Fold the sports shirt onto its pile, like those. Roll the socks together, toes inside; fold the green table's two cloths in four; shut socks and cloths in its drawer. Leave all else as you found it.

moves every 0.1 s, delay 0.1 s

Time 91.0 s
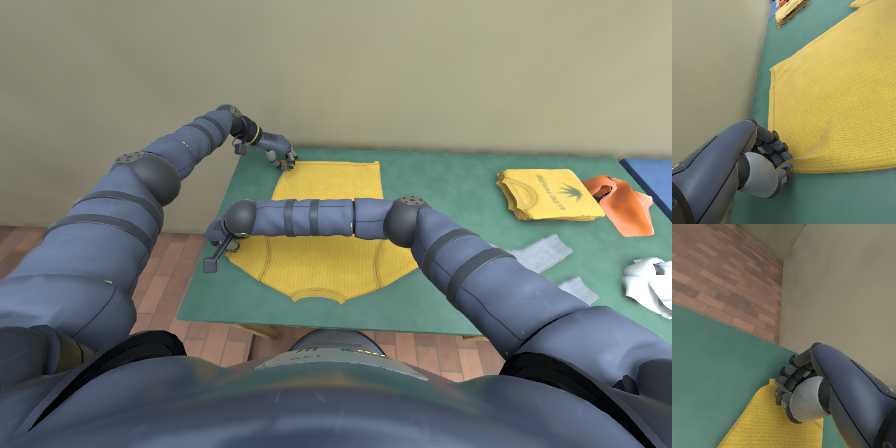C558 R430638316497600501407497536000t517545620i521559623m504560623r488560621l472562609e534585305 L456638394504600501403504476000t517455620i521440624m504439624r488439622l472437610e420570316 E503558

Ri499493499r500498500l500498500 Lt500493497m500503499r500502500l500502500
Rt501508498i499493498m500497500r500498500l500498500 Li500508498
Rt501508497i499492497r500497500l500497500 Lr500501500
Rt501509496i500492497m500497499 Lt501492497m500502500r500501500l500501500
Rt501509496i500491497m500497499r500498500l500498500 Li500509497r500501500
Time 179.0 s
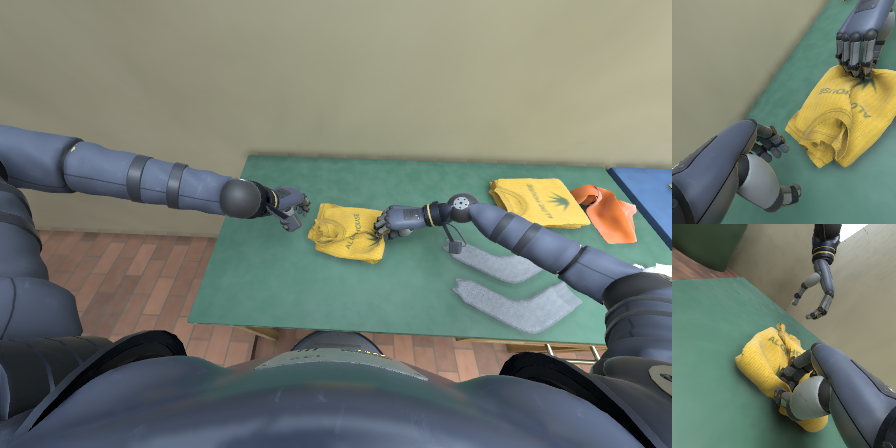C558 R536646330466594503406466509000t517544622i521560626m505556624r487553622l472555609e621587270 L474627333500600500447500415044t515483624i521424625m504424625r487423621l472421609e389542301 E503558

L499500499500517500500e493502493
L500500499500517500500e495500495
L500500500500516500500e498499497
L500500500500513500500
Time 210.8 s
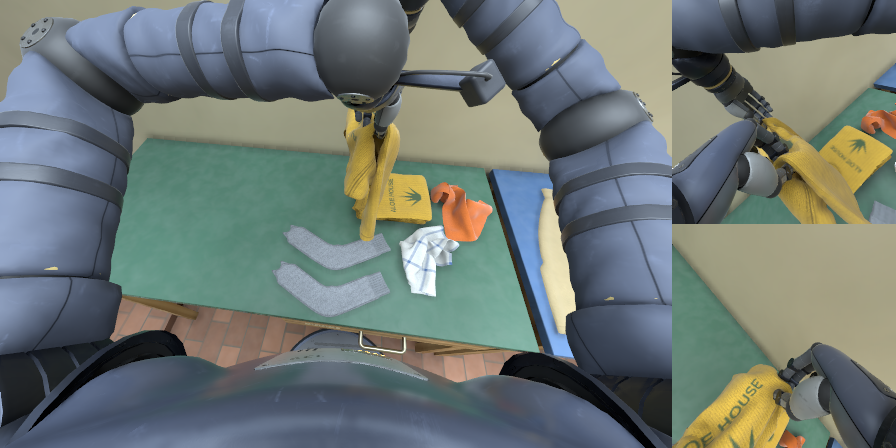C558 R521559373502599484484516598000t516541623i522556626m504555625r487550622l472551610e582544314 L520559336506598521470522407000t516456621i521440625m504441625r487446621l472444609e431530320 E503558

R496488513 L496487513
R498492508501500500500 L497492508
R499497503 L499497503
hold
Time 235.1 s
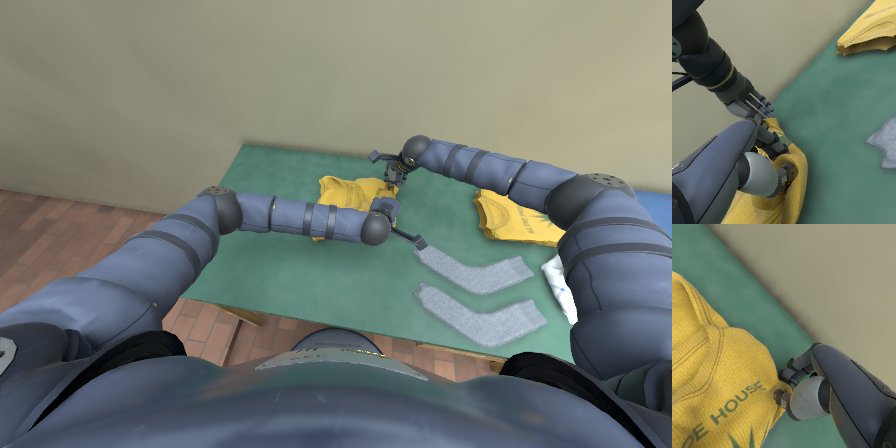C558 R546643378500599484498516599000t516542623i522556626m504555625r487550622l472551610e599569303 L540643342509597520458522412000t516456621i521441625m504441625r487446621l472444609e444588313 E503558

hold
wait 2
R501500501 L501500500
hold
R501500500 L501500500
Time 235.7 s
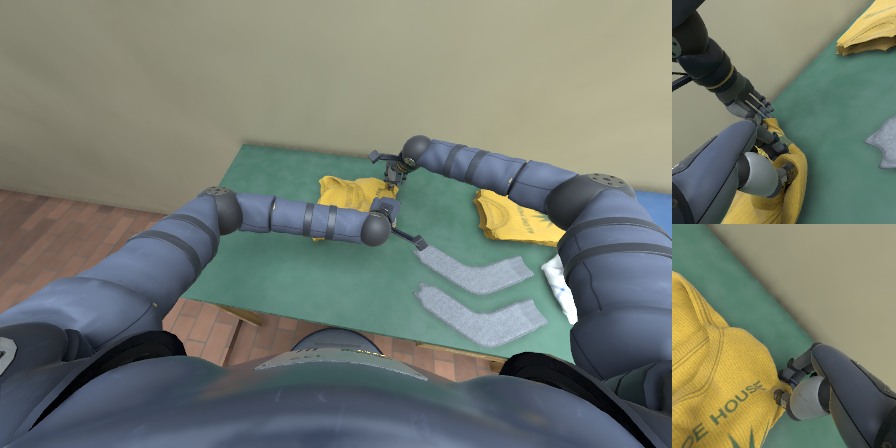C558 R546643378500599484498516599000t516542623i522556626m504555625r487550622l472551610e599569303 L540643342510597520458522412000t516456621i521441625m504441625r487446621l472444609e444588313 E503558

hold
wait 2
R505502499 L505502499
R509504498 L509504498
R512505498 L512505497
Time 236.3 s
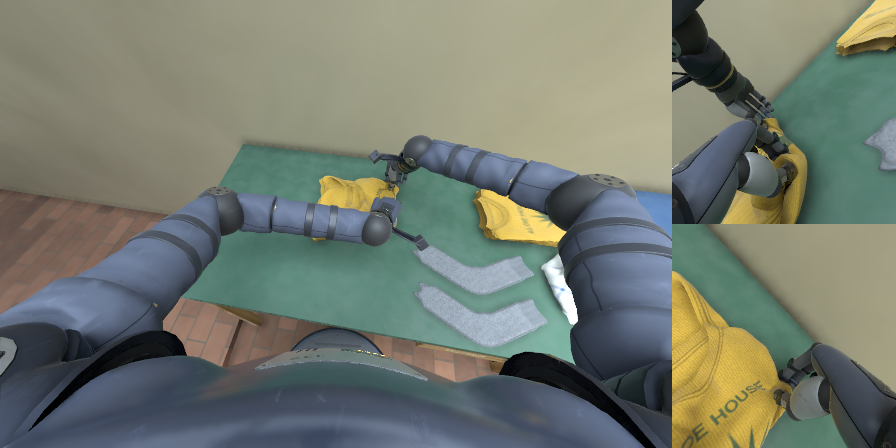C558 R547643378500599484498516599000t516542623i522556626m504555625r487550622l472551610e600569303 L541643342510597520458522412000t516456621i521441625m504441625r487446621l472444609e446588313 E503558

R512505498 L512505498
R512505498 L512505498
R511505498 L510505498
L506503498
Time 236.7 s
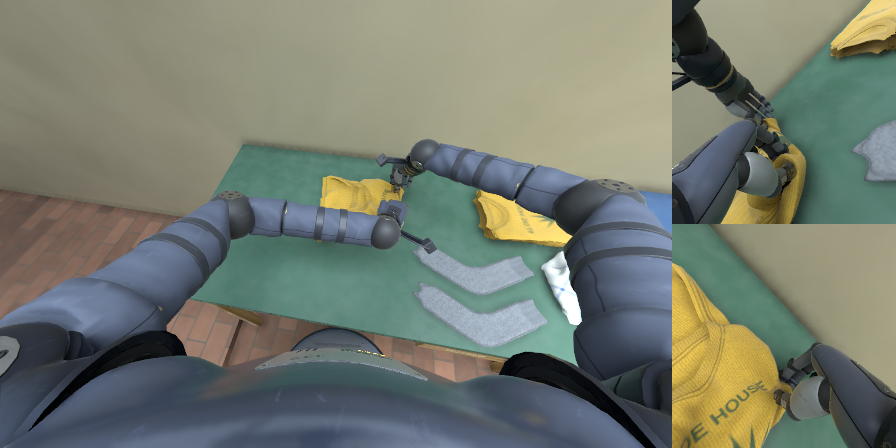C558 R552645377500599484498516599000t516542623i522556626m504555625r487550622l472551610e602570301 L546645341510597520458522412000t516456621i521441625m504441625r487446621l472444609e450590312 E503558

hold
R500500500 L500500500
hold
hold
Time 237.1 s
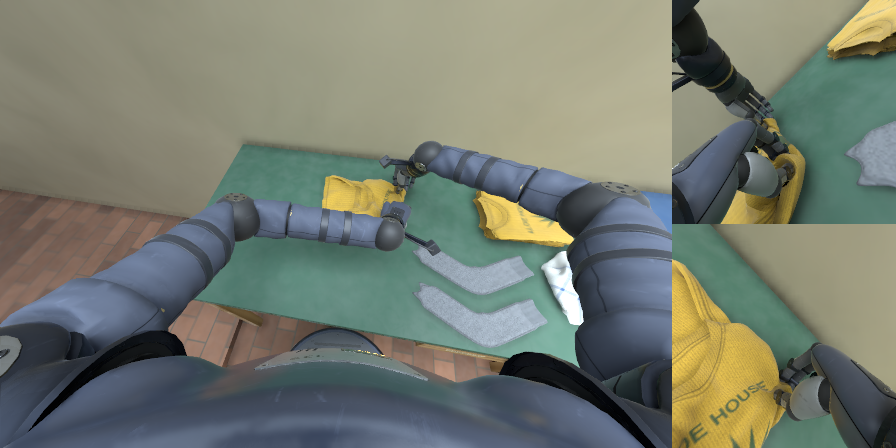C558 R554646377500599484498516599000t516542623i522556626m504555625r487550622l472551610e603570300 L548646340510597520458522412000t516456621i521441625m504441625r487446621l472444609e452591311 E503558

R501500501t501515494i498488495l500501500 Lt501490496
Rt500507497i499493497m500499499r500504500l500505500 L500500499t501492497i500510497m500504499
R500500501t499494501i499502499m500505500r500508500l500509500 Lt500497499i500507498m500502499r500498500l500498500
R500500501t499492501i500503499r500511500 L500501498t499506502i500501499m500498500r500494500l500494500
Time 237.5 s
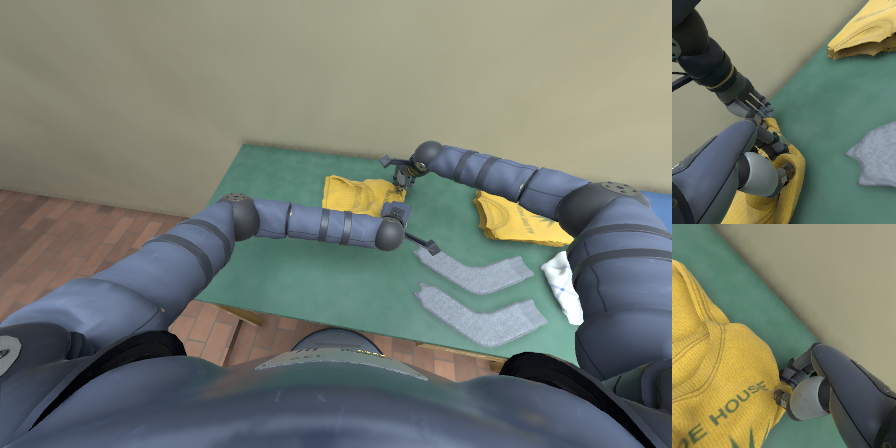C558 R554646377500599484498516599000t516541623i522557626m504555625r487551622l472554610e603570300 L548646340510597520458522412000t516456621i521441625m504441625r487446621l472444609e452591311 E503558

R500500502t499485501i499511499m500512500r500513500l500511500 Lt499515503i500493500m500493500r500488500l500489500
Rt500490501i500506500m500505500r500506500l500506500 Lt499513502i500496500m500496500r501492500l500493500
R500500501t500484500i500511500m500510500r500510500l500508500 L500500499t499517502i500489501m500490501r501488500l500491500e501497502
R500500501t500495500i500504500m500503500r500505500l501506500 Lt500506500i500497500m500497500r500496500l500496500
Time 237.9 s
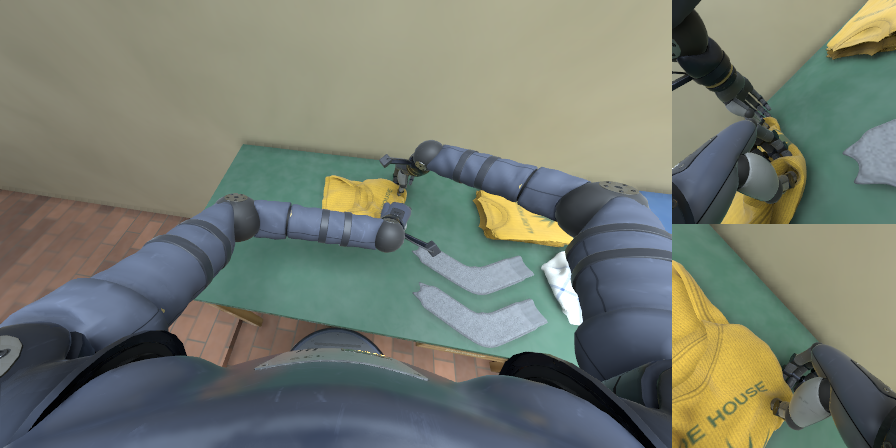C558 R554646377500599484498516599022t515528624i521565625m504565625r487564622l472565610e603570300 L548646340510597520458522412018t515469624i521436625m504436625r488436621l472434609e452591311 E503558

Rt500492500i500509500m500509500r500510500l501510500 L500499499t500510500i500490500m500491500r500490500l500490500
R500498501t500497500l500509500 L499498498m500494500r500494500
R501492501 L499492498
R501484500 L499485498
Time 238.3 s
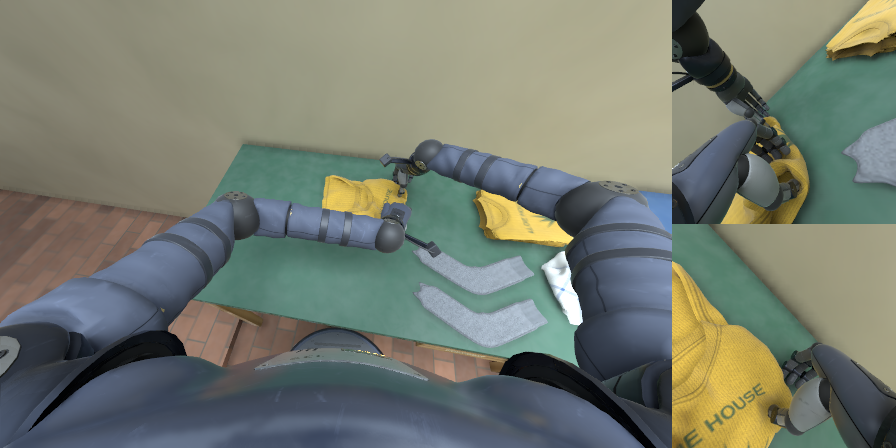C558 R554646378500599484498516599038t515520624i521574625m504573625r487574622l472575610e603570300 L547645339510597520458522412037t515479624i521427625m504427625r488426621l472425610e452590311 E503558

R502480499 L500481498
R502480499e506488499 L500480498
R502481500e505487500 L499480498
R502482499t500501500i500501500 L496481499
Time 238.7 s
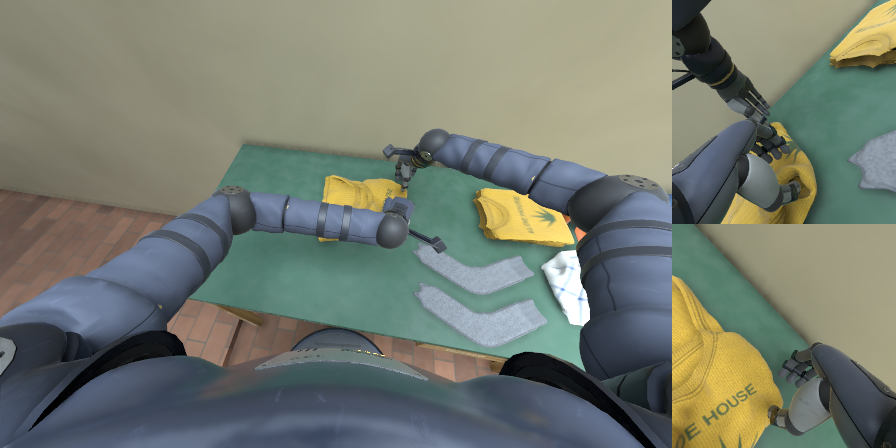C558 R555638378500599485498515599040t515520624i521574625m504574625r487574622l472577610e605567300 L547637338510597520458522412039t515480624i521426625m504426625r488425621l472424609e451587313 E503558

R505485496501498501500t500500501i500500501 L480485501499502501500e479488507
R507489492503495501500i500501500l500499500 L462490503499504501500t500499500m500501500e459487506
R509492490504494501500t501504500i500498500m500499500 L451492504498505501500t500500501i500501500e448487503
R508492490503494501500t500501500i500499500m500500501 L450493504498505501500r500501500e447488499
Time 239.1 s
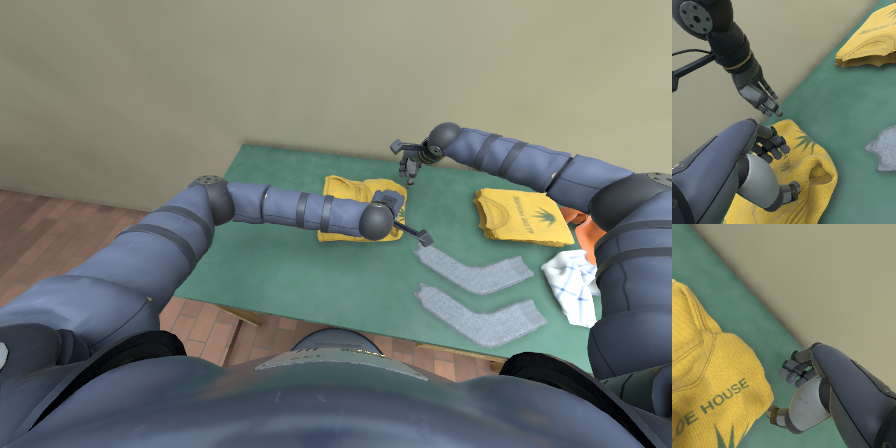C558 R557632376500599487493513599040t515520625i521575625m504574625r487574622l472576610e609563298 L536632339510598519454521414039t515480624i521426625m504426625r488425621l472424609e442583315 E503558

R509492490503494501500i500499500m500499500 L451493504498505501500e448485496
R509492490504494501500i500499500r500499500 L452493504498505502500t500499500l500501500e448483493
R509493490504494501500t500499500 L451492504498505502500e449482489
R509493490503494501500 L451492504498505501500i500501500e450479486
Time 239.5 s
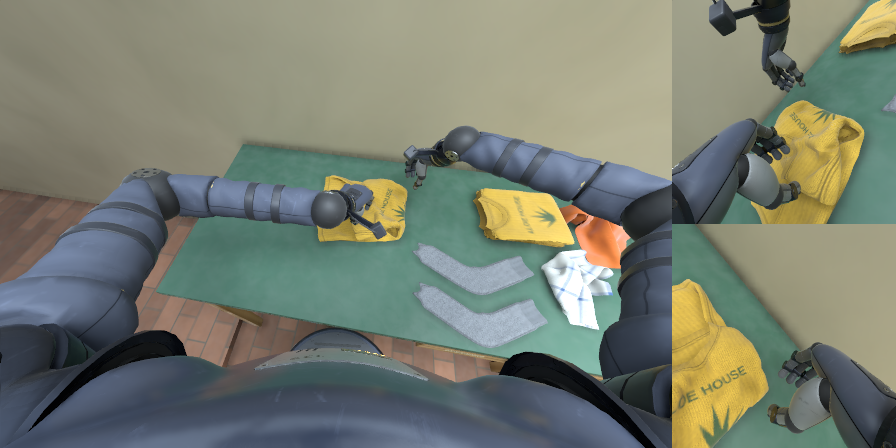C558 R561629372500600493484507599038t515521625i521574625m504573625r487574622l472576610e616562292 L515629340509598516447518417038t515480625i521426625m504427625r488426621l472424609e420577314 E503558

R509492490503494501500 L451493505498505501500
R509492490503494501500m500499500 L451493505498505501500r500501500
R509493490503493501500 L452492504498505501500
R509493490504494500500t500502500m500501500l500499500 L452492504498505501500t500499500m500501500
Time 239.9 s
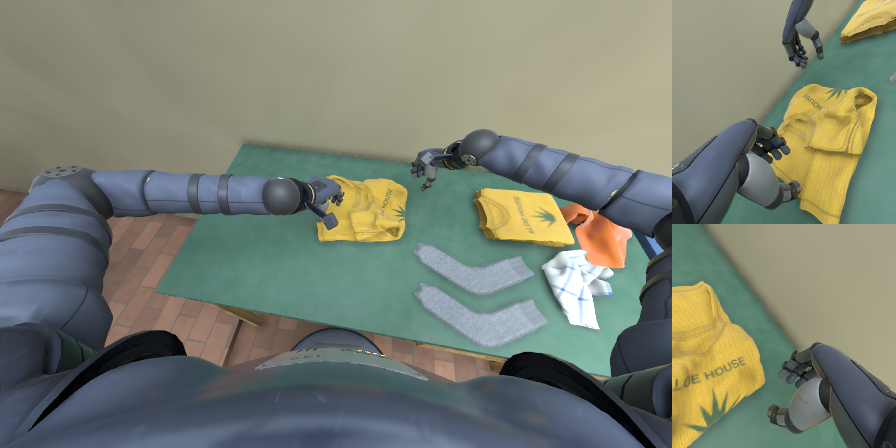C558 R565625368499600498475502597038t515520625i521573625m504573625r487574622l472576610e622560285 L495625342509599513441515421037t515479625i521427625m504427625r488426621l472425609e399568306 E503558

R509492490504494501500t500501500i500499500m500499500 L451492505498505502500
R509493489503494501500 L451493505498505502500e466474471
R509493490503494501500m500499500 L452492505498505501500e470475470
R509493490503494501500t500501500r500499500 L452492505498505501500i500501500r500501500l501501500e473477469
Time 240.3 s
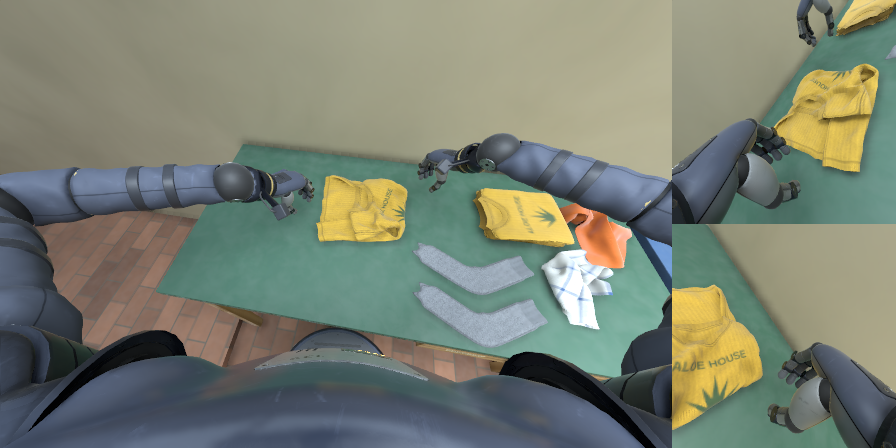C558 R569622364498600503467496594036t515521625i521572625m504572625r487574622l472575610e627559279 L474622344507599509435512425036t515479625i521427625m504428625r488427621l472425609e383559294 E503558

R509492490503494501500 L451493504498505501500
R509493491504494501500 L455493504498505501500
R505495494 L472495503
L490498501
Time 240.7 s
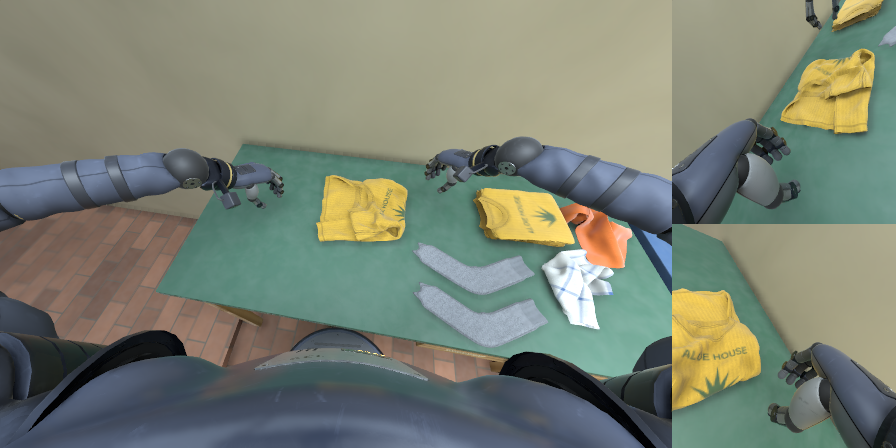C558 R573619360496600508459491591035t515522625i521572625m504572625r487573622l472575610e631557272 L454619346507600506430509429036t515479625i521428625m504428625r488428621l473425609e373551281 E503558

L499501500
R501501501
hold
hold
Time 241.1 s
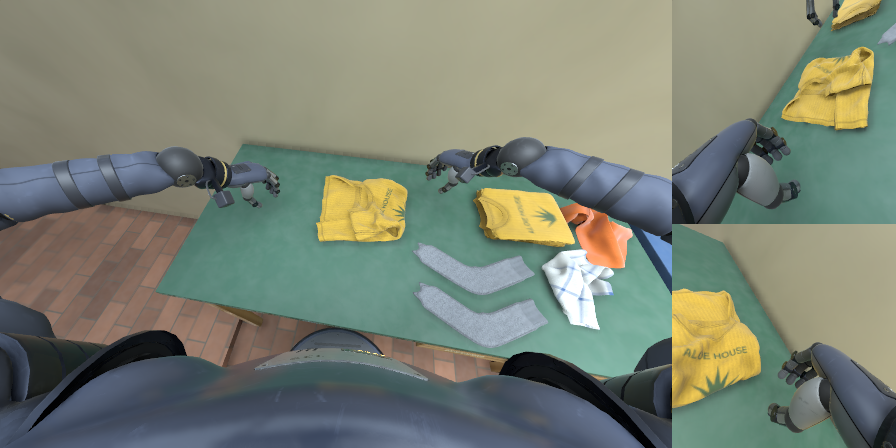C558 R573619360496600508459491591035t515522625i521572625m504572625r487573622l472575610e631557271 L453619345507600506430509430036t515479625i521428625m504428625r488428621l473425609e372550279 E503558

R500500499
hold
hold
hold
R495501500499495499500 L516507506500504501500t500499500r500502500l500502500
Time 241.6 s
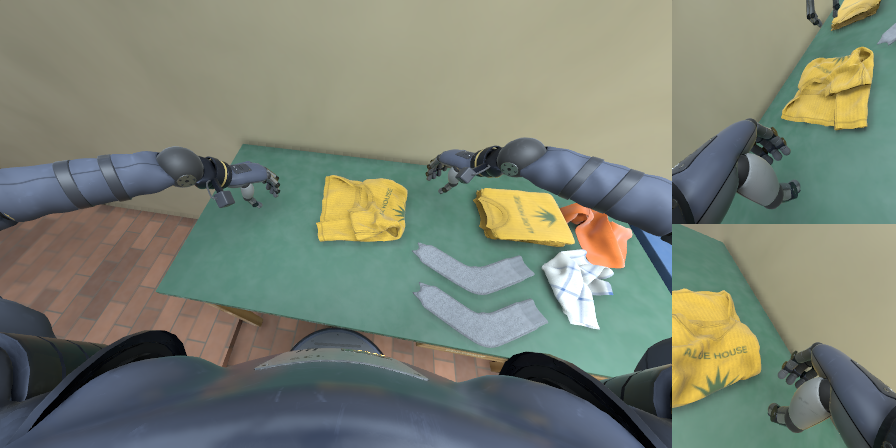C558 R573619360496600508459491591035t515522625i521572625m504572625r487573622l472575610e632557271 L453619345507600506429509430036t515479625i521428625m504428625r488428621l473425609e372550279 E503558

R490502501498490499500 L532513513499508502500t500494499i500502500m500502500r500504500l500504500
R489503503498488499500 L540517517498510502500t500496500i500503500m500503500r500503500l500502500
R489503504498488499500 L539517518499509502500t500495499i500502500m500502500r500504500l500504500e531504539
R488502503498488498500 L539516516499509502500t501489498i500505499m500503499l500503500e532503536
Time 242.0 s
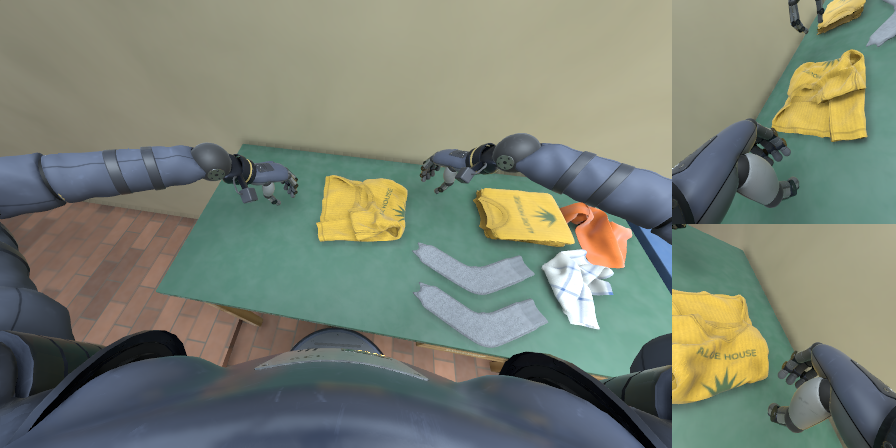C558 R569620360497600505446494584035t515522625i521572625m504572625r487573622l472575610e630557273 L466625351505600503422506438029t515475624i521430625m504430625r488431621l473428609e380552290 E503558

R487501502499488498500 L538515515500509501500t500496500i500505500m500505500r500504500l500505500e534505533
R488501502499488499500 L538515515499509501500
R489501503498488499500 L538516516499509502500t499500501i500503500m500504500r500504500l500504500
R489503502498488499500 L539516516499509502500t499500500i499500500m500501500
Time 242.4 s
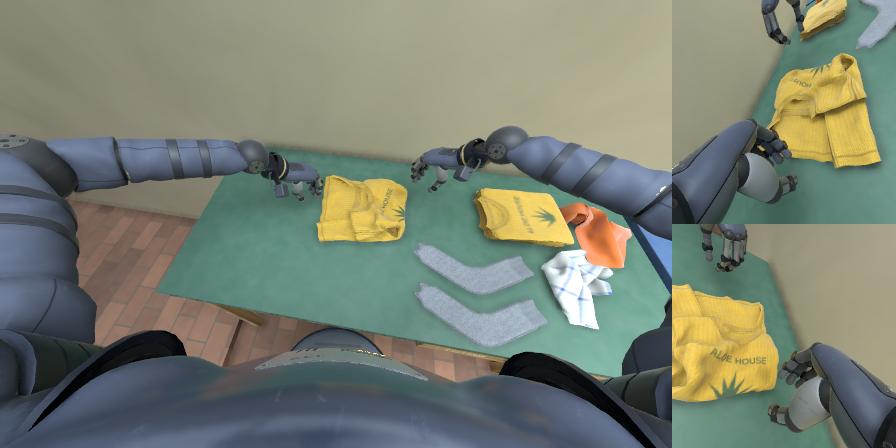C558 R564621361498600503432497573035t515522625i521572625m504572625r487573622l472575610e627557279 L483631358503600501414503449020t515470624i521435625m504435625r488435621l473433610e395554306 E503558

R488503502498489499500 L536516514500509501500t500493498i500503499m500502499
R487502502499490499500 L524515509t500499500i500502500m500503500
R485502502500492499500 L511515504500502500500t501496499m500501500
R484503502500492500500 L503515501t501490497i500504499m500502499
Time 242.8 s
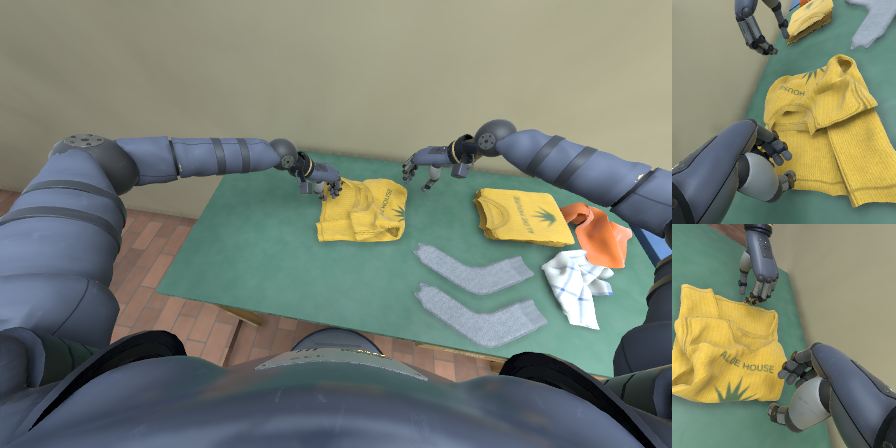C558 R558622362500600500421500562035t515522625i521572625m504572625r487573622l472575610e623559284 L495639362501600500409501458014t515466623i521438625m504437625r488438621l473435610e409560314 E503558

R484504503500492500500 L503515501t500502501i500500501m500501501
R485504503500492500500e490501512 L504516501t500498500i500501500m500501500
R486504503500493500500 L504514502t500494498i500504499m500503499
R490502502500494500500 L502510501t500504501i500499500m499500500e506503502
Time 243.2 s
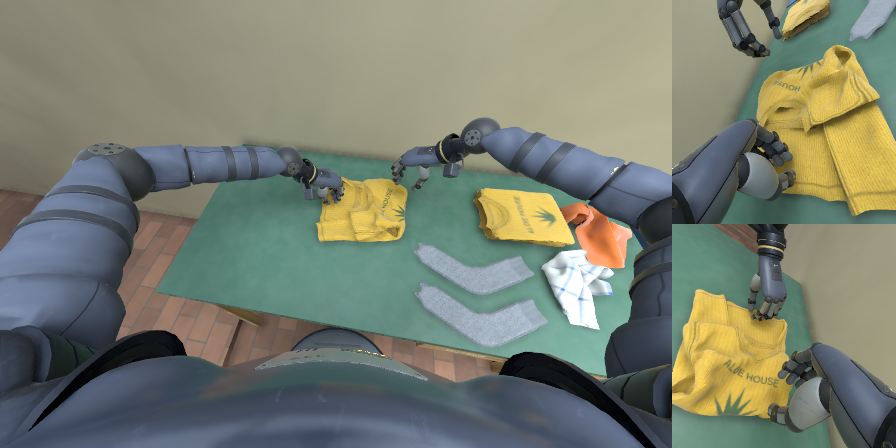C558 R552623363500600500415500552035t515522625i521572625m504572625r487573622l472575610e619560289 L497645363501600500409501458010t515464623i521439625m504438625r488438621l473435610e412565314 E503558

R493502500500495500500 L501505500i500498501m500499501
R496502500500496500500 L500503500
R496502500500497500500 L500503500
R496502501500497500500 L500503500
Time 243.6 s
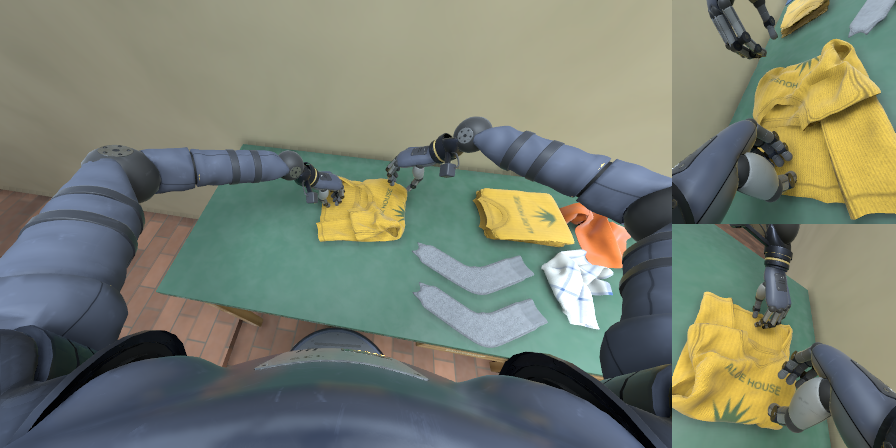C558 R549625364500600500411500546035t515522625i521572625m504572625r487573622l472575610e616561291 L497648363501600500409501458014t515467624i521438626m504438626r488438621l473435610e414566315 E503558

R495502501500496500500 L498503500
R491502501 L493502501
R487501502500498499500 L488501502
R484502503 L485501502
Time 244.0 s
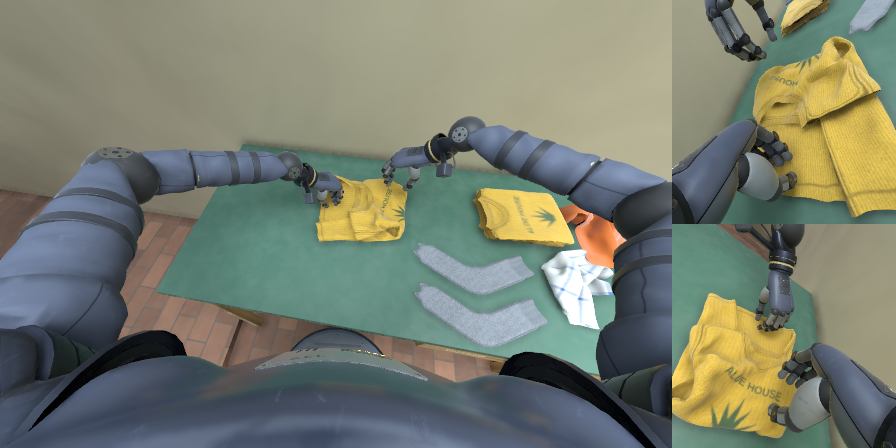C558 R546626364500600500409500542035t515522625i521572625m504572625r487573622l472575610e614562293 L495648364501600500409501458015t515468624i521438626m504438626r488438621l473435610e413567315 E503558

R483502504500499499500 L485502502
R484502503499498499500 L485501503t499501500i500501499m500500499
R484502503 L485501503
R484502503500499499500 L485501503
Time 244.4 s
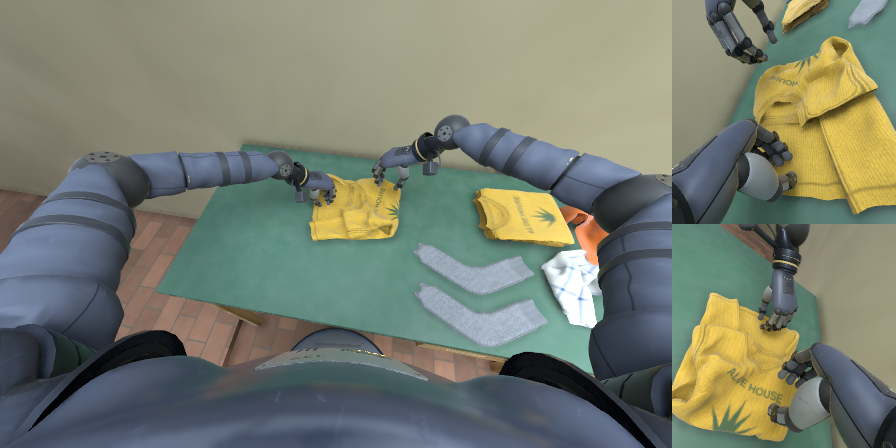C558 R539626365502600499408502540035t515522625i521572625m504572625r487573622l472575610e610563297 L490648365501600500409501458014t515467624i521438625m504438625r488438621l473435610e410567313 E503558

R484502503500498498500 L485501503t500502500
R484501503 L485501502
R484502503500499499500 L485501502t500501500i500499500m500499500r500503500l500503500
R484502503500499499500e487498509 L485501503t500496499i500501500m500501500r500505500l500505500e492498496
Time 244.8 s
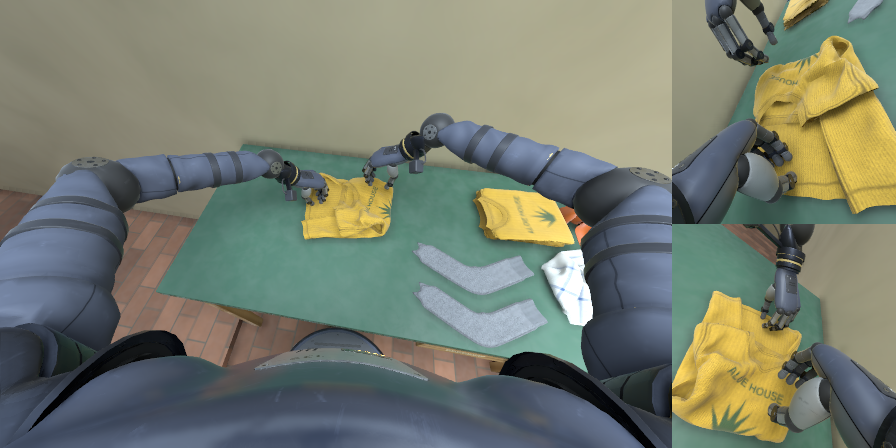C558 R533627367504600499408504538035t515522625i521572625m504572625r487573622l472575610e605564301 L483648366501600500409501458014t515468624i521439625m504438625r488438621l473435610e406568310 E503558

R484502503499498499500e487497509 L485501503t501490498i500504499m500502500
R484502503 L485501503t501485496i499507498m500504499
R484503503500499499500 L486501503t501488496
R484502503500499499500 L485500503t500495498i500503499r500501500l500501500
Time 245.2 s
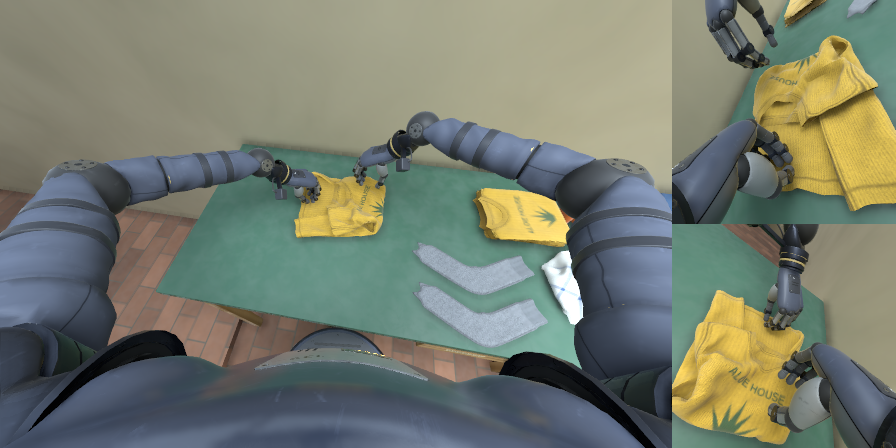C558 R526628368505600498407505536035t515522625i521572625m504572625r487573622l472575610e599563305 L477648367501600500409501458000t516457621i521443624m504440624r488442621l473440610e403568309 E503558

R485502502500498499500 L486500502t500503501i500500501l500502500
R490501501 L491500502t499514504i501495502m500497502r500495500l500495500
L497500501i500494502
Lm500497502
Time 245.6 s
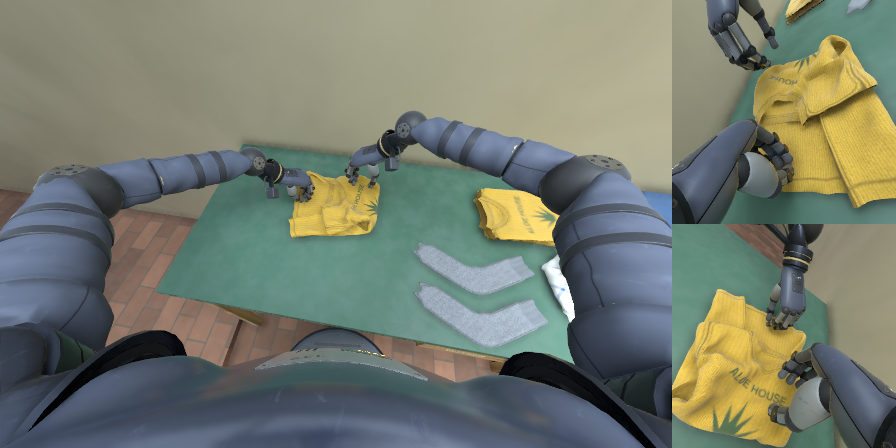C558 R521629369506600498406507534035t515522625i521572625m504572625r487573622l472575610e595564307 L473648368501600500409501458006t516462623i521441625m504440625r488441621l472439610e400568307 E503558

Li500495501m500497501
R501500500 L501501500t500503501
Lt500503501
R496502501500499501500 L501498500t500504501i501496501m500497501r500499500
R489504502501496504500 L500492500t500505501
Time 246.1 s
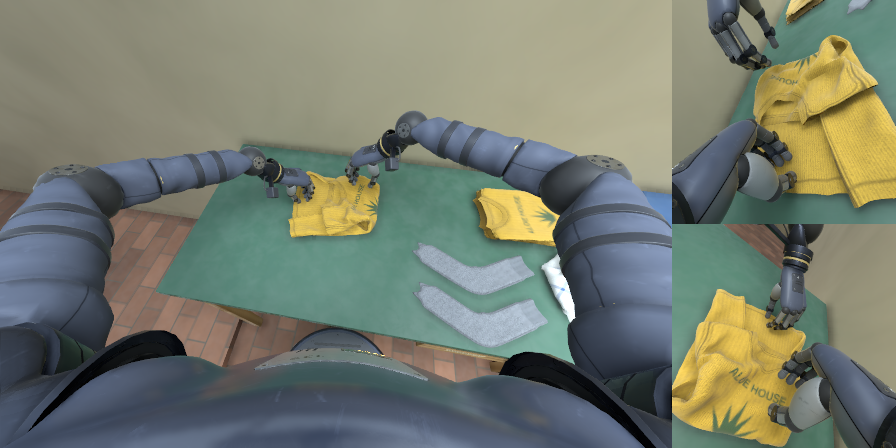C558 R521629369506600498406506534035t515522625i521572625m504572625r487573622l472575610e595564307 L472648368501600500409501458014t515467624i521438625m504438625r488438621l472435610e400568307 E503558

R483505502501494506500 L499487500t500505500i500498500m500497500r500498500l500499500
R482505502502494506500 L498484501t500501500i500501499m500500499
R481506501502494506500 L498484500m500500499l500498500
R481506502502494506500 L498484500i500501500
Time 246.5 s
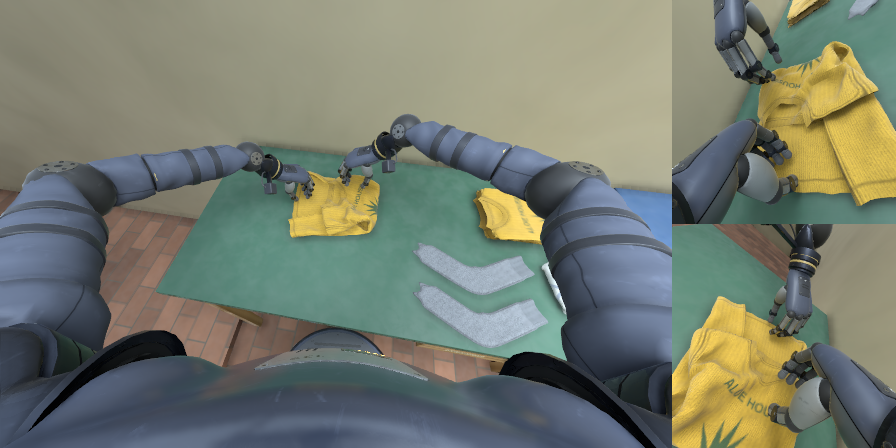C558 R515631370499600500404499527035t515522625i521572625m504572625r487573622l472575610e591568308 L472644368501600500409501458022t515472625i521435626m504435626r488436621l472435610e398566306 E503558

R482507502502495505500 L493486500500498500500t500501500i500499500m500499500r500498500l500498500e492487497
R484507502501498503500 L484489499501494500500
R486508502 L476491498501492499500t500502500i500498500m500498500r500497500l500497500
R486508502e487501504 L474491498500491499500m500498500
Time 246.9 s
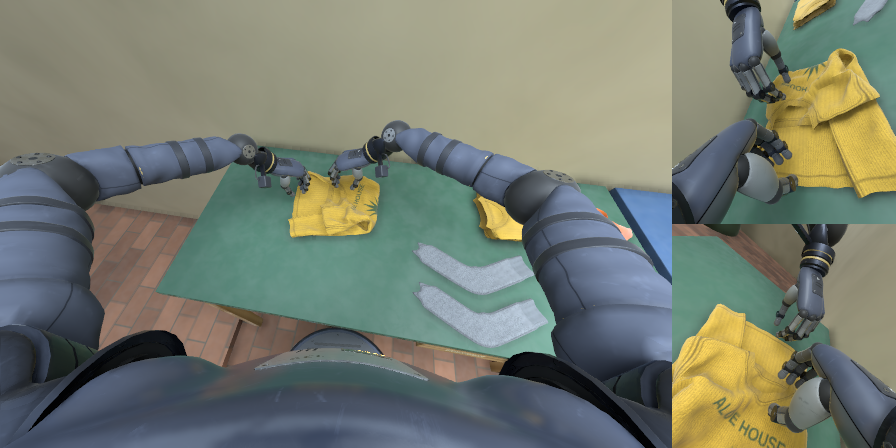C558 R507634370492600501403492521035t515522625i521572625m504572625r487573622l472575610e585573309 L468638368501600501411501455022t515472625i521435625m504435625r488434621l472433610e395561305 E503558

R486508501 L474491498500491499500t500502500i500497500m500497500r500498500l500497500
R487508502 L475491499500491499500
R487509502 L475492499500491499500t500503500i500497500m500498500r500498500l500498500
R486509502 L475491499500492500500
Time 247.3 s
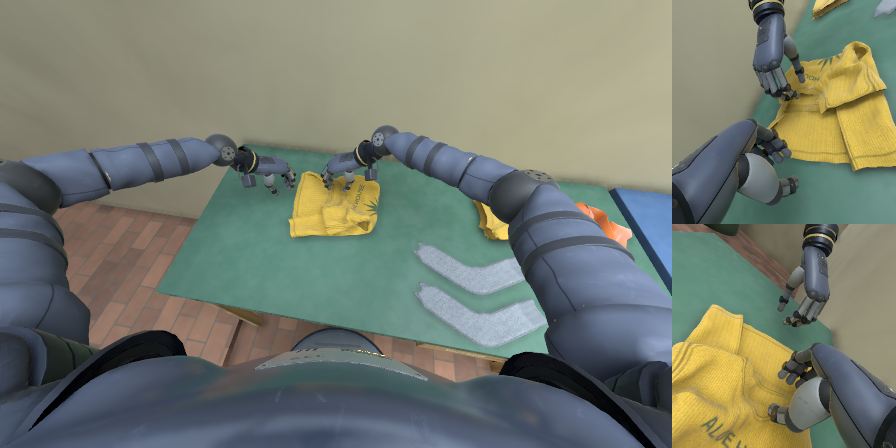C558 R501637371492600501403492521035t515522625i521572625m504572625r487573622l472575610e580574310 L457634367503600501418503443026t515474625i521432625m504432625r488432621l472430610e387558298 E503558

R489509501 L480493498500494500500m500499500
R494509500 L490496499
R500509500 L498499500500499500500
R501510500
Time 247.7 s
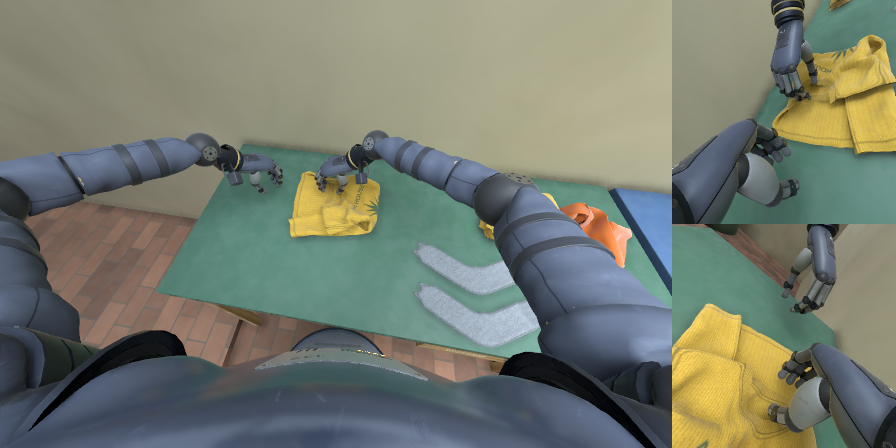C558 R497641372492600502403492521035t515522625i521572625m504572625r487573622l472575610e575577311 L450631367503600502423504436030t515476625i521431625m504431625r488431621l472429610e382556294 E503558

R501510500
R500510500
R500508500
R500505500
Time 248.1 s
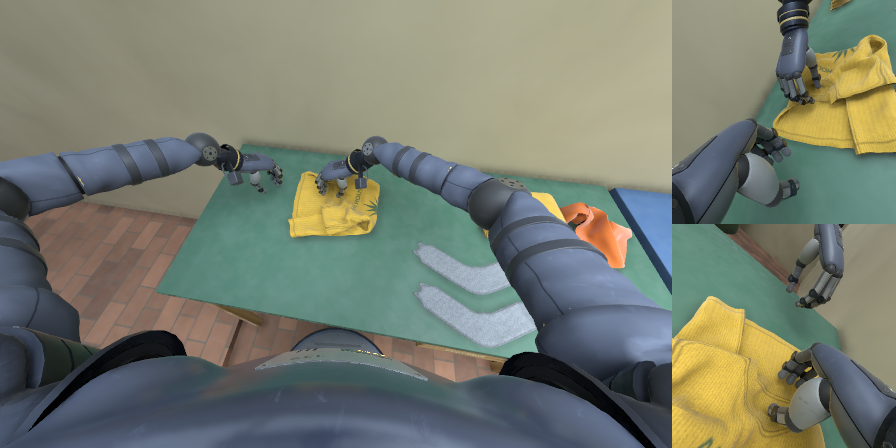C558 R497645372492600502403492521035t515522625i521572625m504572625r487573622l472575610e573579310 L450631367503600502423503436030t515476625i521431625m504431625r488430621l472429610e382556293 E503558

R500503500
R500502500
R500502500
R500502500t500499500
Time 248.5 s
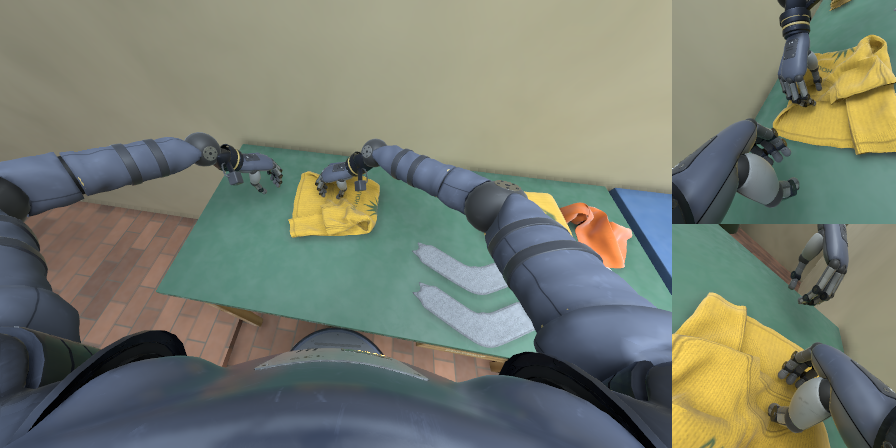C558 R497647372492600502403492521035t515522625i521572625m504572625r487573622l472575610e572580310 L450631367503600502423503436030t515476625i521431625m504431625r488430621l472429610e382556293 E503558

hold
hold
R502502500t500503499r500495500l501494500
R503502499t500509499i500497500m500498500
R503502499t500504500i500496500m500495500l500496499
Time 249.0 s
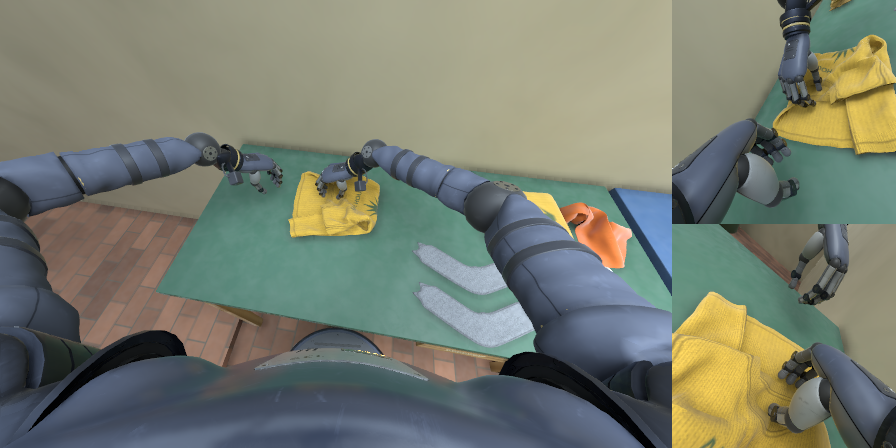C558 R497647372492600502403492521035t515523624i521572625m504572625r487572622l472574610e572580310 L450631367503600502423503436030t515476625i521431625m504431625r488430621l472429610e382556294 E503558

R502501499t500503500i500496500r500497500l500497499
R502501500t500501500i500496500m500495500
R503501500t500503500i500498500m500499500r500497500l500497500
R503501499t501511497i500494498m500498499r500497500l500497500
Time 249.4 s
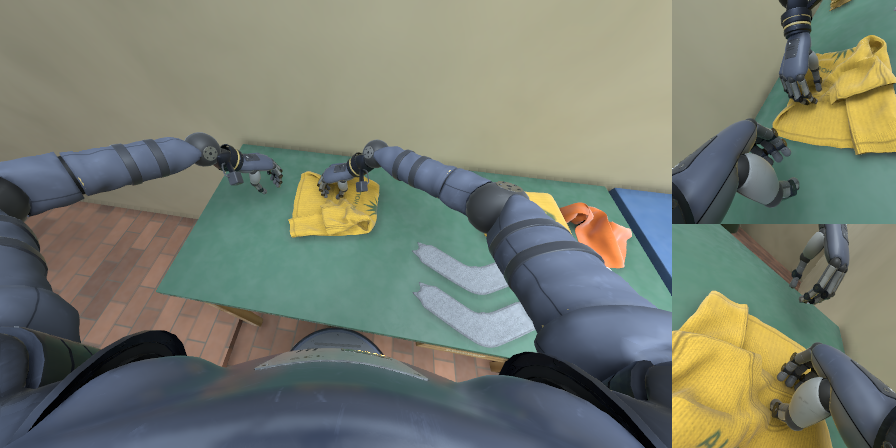C558 R498648372492600502403492521024t515528624i521568625m504567625r487567622l473568609e573580310 L450631367503600502423503436030t515476625i521431625m504431625r488430621l472429610e382556294 E503558

R503501499t502519494i500491497m500496498r500497500l500497500 L500500500
R503501500500500501500t502518494i500490497m500495498r500497500l500497500
R502500500i500494499
R502499499t500505499i500496500m500497500r500498500l500498500
